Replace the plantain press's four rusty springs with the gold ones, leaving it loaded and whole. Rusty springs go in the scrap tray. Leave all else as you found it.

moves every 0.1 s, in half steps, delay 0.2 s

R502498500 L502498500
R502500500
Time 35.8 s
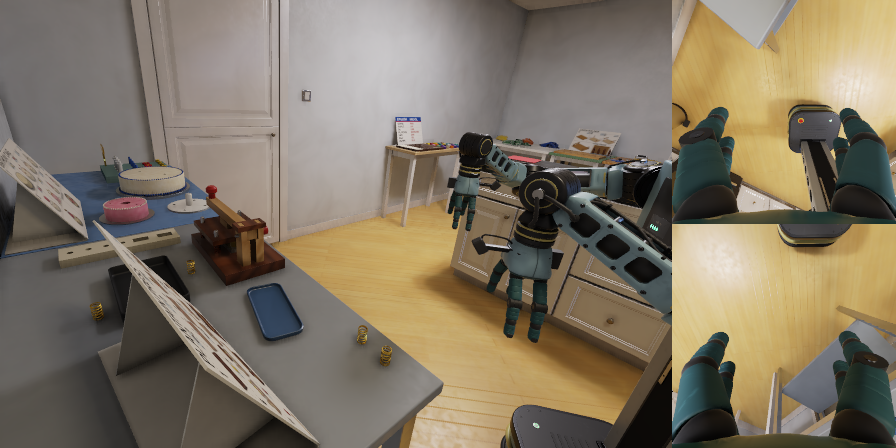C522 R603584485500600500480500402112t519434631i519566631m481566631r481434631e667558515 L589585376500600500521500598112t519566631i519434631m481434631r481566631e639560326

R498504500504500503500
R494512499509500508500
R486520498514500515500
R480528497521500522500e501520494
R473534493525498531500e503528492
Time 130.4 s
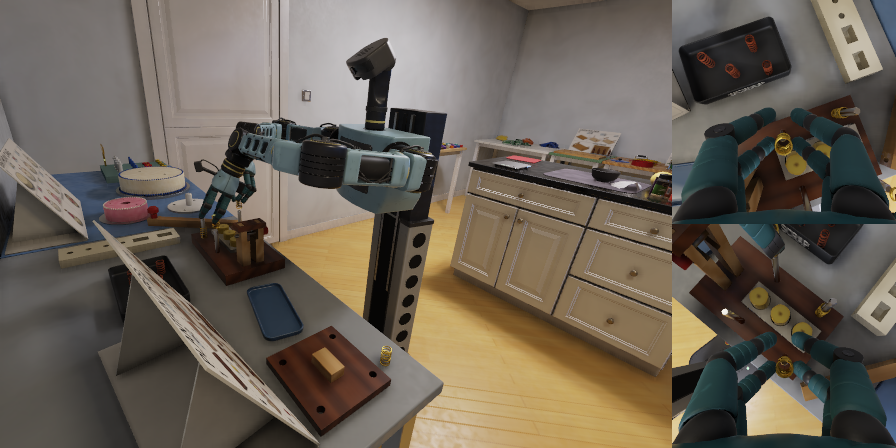C522 R427585502492588453402501519014t519485630i519516631m481517630r481484631e449543602 L420585462455588484467500595014t519514630i519484631m481483631r481517631e500535418

L504498499
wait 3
R502502498 L500502498
R503508496 L499508496
R505520497 L499520496
R504534499 L500532498
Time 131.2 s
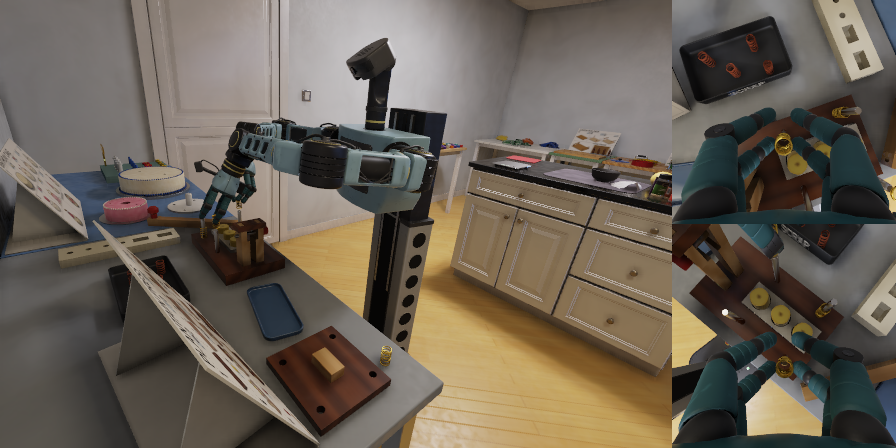C522 R427585502492588453402501519014t519485630i519516631m481517630r481484631e448543602 L420585462455588484467500595014t519514630i519484631m481483631r481517631e500535417

R504552501 L502552498
R502568500 L502568498
R502578500 L502578498
R502578498 L502576498
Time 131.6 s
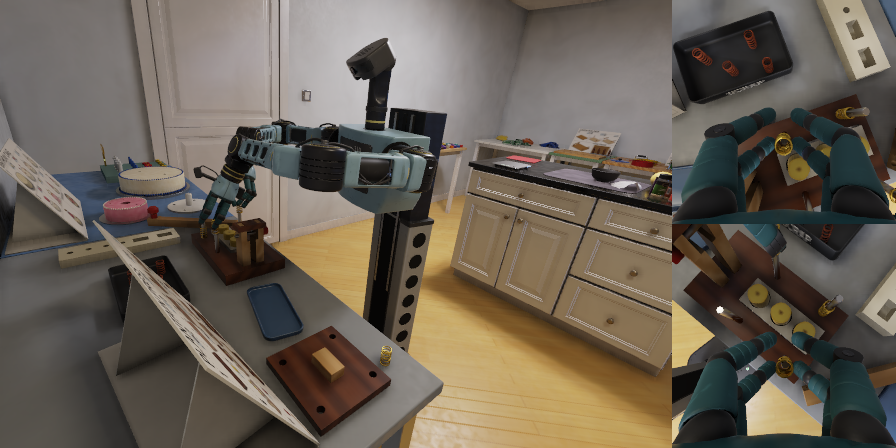C522 R427590502492588453402501519014t519485630i519516631m481517630r481484631e448544602 L420590462456588484467500595014t519514630i519484631m481483631r481517631e500537418

R504558499 L504558501
R504536499 L504538501
R504516501
hold
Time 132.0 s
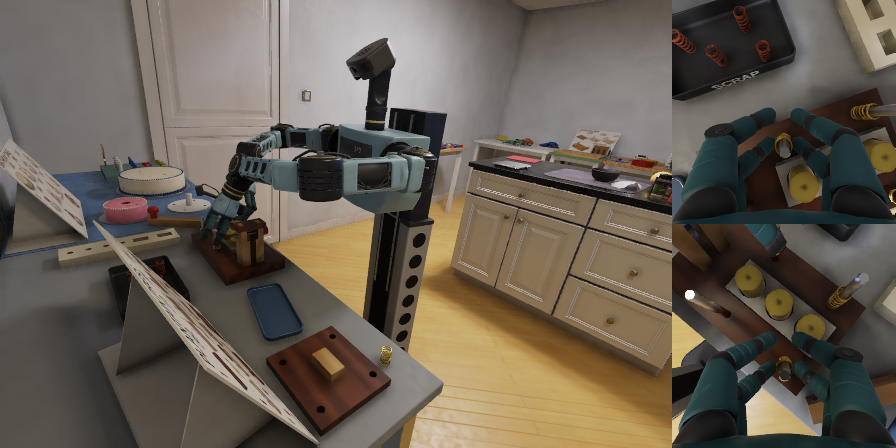C522 R427603502492588454402501519014t519485630i519516631m481517630r481484631e448548602 L420602462456588484467501595014t519514630i519484631m481483631r481517631e499543418

hold
hold
Rm500499500r500502500
Rt500497501i500503500m500502500r500498500 Lt500503501i500498500m500499500r500501500
Rt500491501i500509500m500508500r500492500 Lt500509501i500493500m500494500r500506500
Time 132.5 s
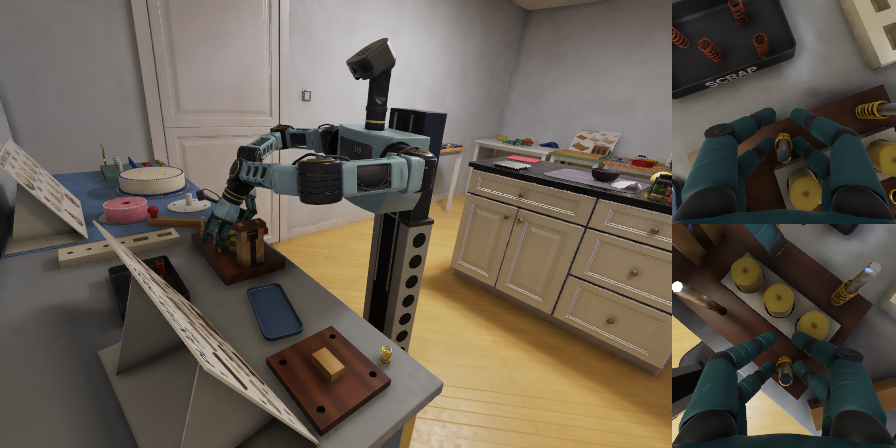C522 R428605502492588453402501519014t519485630i519516631m481517631r481484631e448549602 L420605462455588484468500595014t519514630i519484631m481483631r481517631e499544418

Rt500487501i500513501m500511501r500488500 Lt500512501i500490500m500491500r500510500
Rt500489500m500510500r500489500 Li500491500m500491500
Rm500506500
Ri500503500
hold
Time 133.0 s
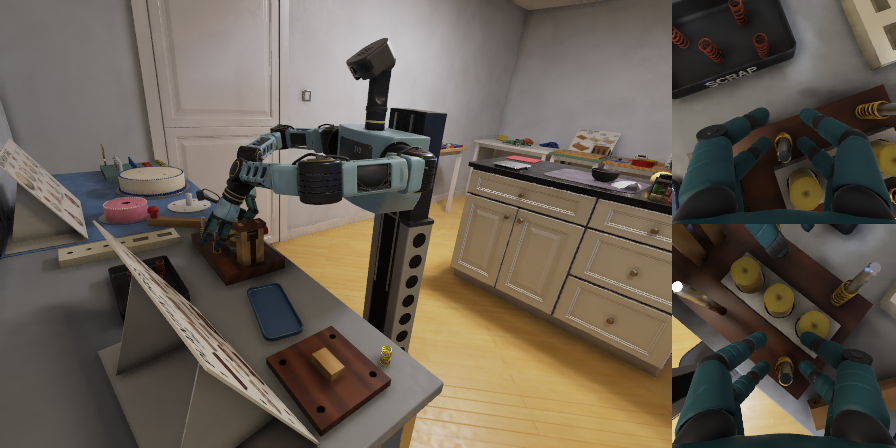C522 R428605502492588453402501519036t519473631i519526631m481526631r481474631e448549602 L420605462456588484467500595033t519525631i519476631m481476631r481524631e499544418

R502496498 L502496498
R502482498e497490495 L502482498
R502464498e498484500 L502462498
R502432500 L504430499
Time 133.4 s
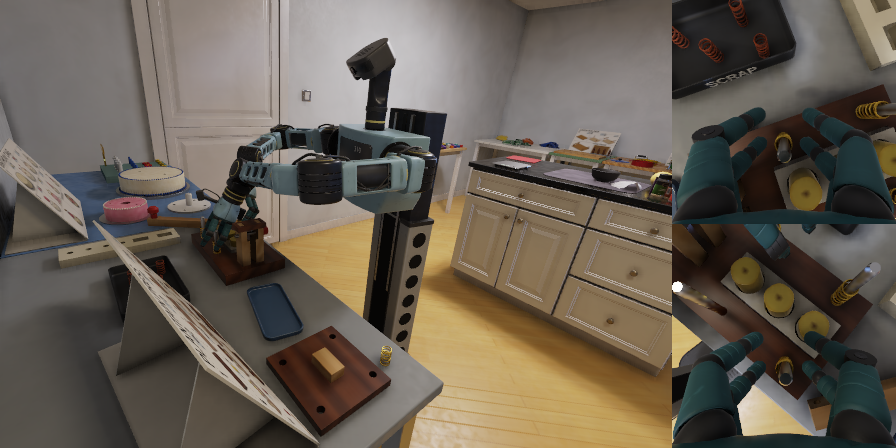C522 R428604502492588453402501519042t519471631i519529631m481529631r481471631e448548602 L420604462456588484467500595038t519527631i519473631m481473631r481527631e499543418

R499412506502500500500 L509404495
R484416522504504499500 L528396480
R467438541509510497500 L549402464
R442474563513516496500 L575416444
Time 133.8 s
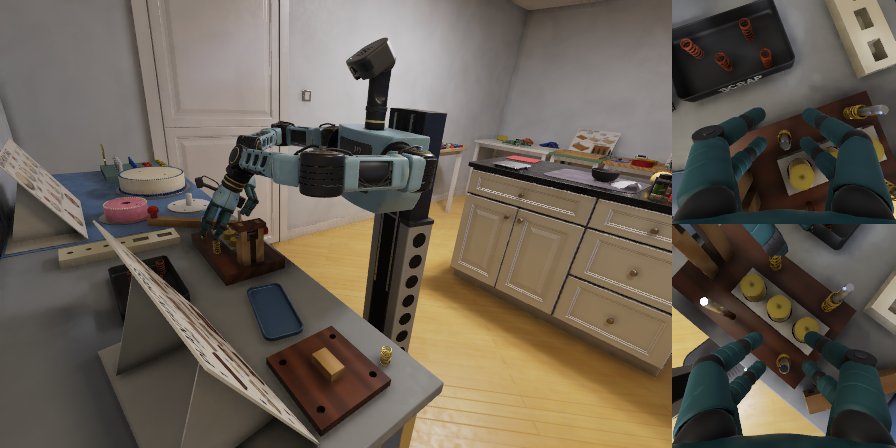C522 R427592503491588454402500520042t519471631i519529631m481529631r481471631e449545603 L421591461455588484468500595038t519527631i519473631m481473631r481527631e501537416

R427500581517520495500 L591428430
R417518593519522493500 L601436422
R414524599519522493500 L605440419
R412526601519522495500 L606442417
